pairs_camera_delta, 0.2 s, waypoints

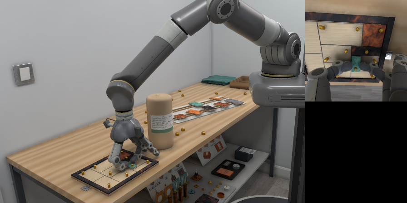R -82 222 1020, 7 95 29, 64 -26 72, 17, tips 0 -22 158, 30 115 165, 0 18 160, -30 115 165. Base. Camera 510, -5 -96 -28

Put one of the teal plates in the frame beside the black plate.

position x=+0 y=-1 z=+0 grip=-3 thumb thumb_x=+0 thumb_y=+1 thumb_z=-1 index index_x=+0 index_y=+3 index_z=-2 middle middle_x=+0 middle_y=-1 middle_z=-1 ring ring_x=+0 ring_y=+3 ring_z=-2 | base forward=+0 left=+0 turn_left=+0.0
